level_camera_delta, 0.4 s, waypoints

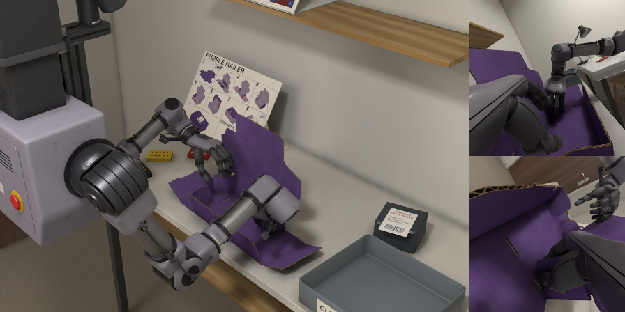R 84 1093 1485, 29 89 36, -68 -7 73, 6, tips 16 45 123, 22 60 124, 5 73 122, -13 70 122, -33 72 109. L -75 991 1614, 28 84 -47, -73 50 46, 53, tips 15 -13 124, 24 -80 125, 5 -80 125, -14 -81 122, -35 -81 110. Base. Camera 1872, -1 50 87, 100 2 0

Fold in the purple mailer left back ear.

R499516498496501502494t502515493i499480491m500500500r500501500l500499500 L489503524505498494491t500495500i500505500m500505500r500505500l501503500 B500500500
